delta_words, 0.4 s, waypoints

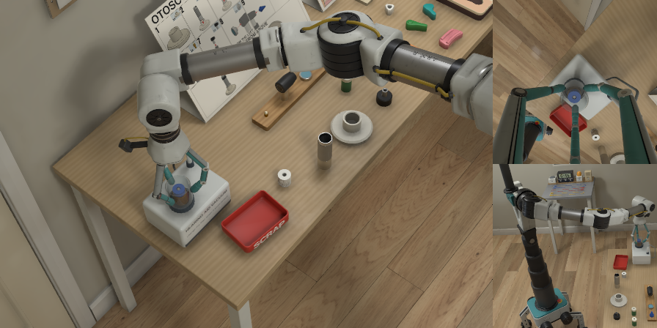R -226 1439 947, 0 100 0, 44 0 90, 46, tips 0 -30 198, 24 14 199, -26 16 199. Base. Camera 2350, -5 82 57, 100 6 0

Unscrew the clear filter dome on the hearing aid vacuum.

R up 1 near 1 ccw 60 close 15t500534489i460475481m541474481 B500500500
